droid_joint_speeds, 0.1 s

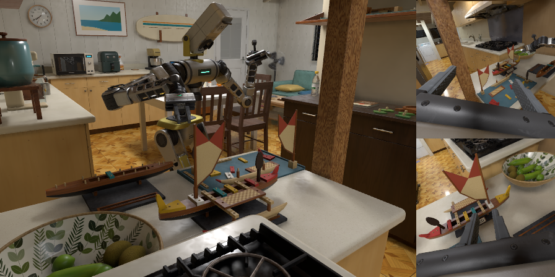R joints -43 66 49 134 26 -79 -115, 383 -517 1030, 65 -57 -50, -66 -75 0, 26. L joints 19 39 46 138 -68 84 -27, 310 238 1211, 57 -82 -7, -77 -50 -38, 110. Torso joints 397. Base. Camera 1042 -1322 1276, -54 79 -29, 82 57 0

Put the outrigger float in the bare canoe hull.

[0.01, 0.04, -0.03, 0.00, 0.01, 0.02, 0.02, 0.76, 0.00, 0.00, 0.00, 0.00, 0.00, 0.00, 0.00, 0.00, 0.000, 0.000, 0.000, 0.00]
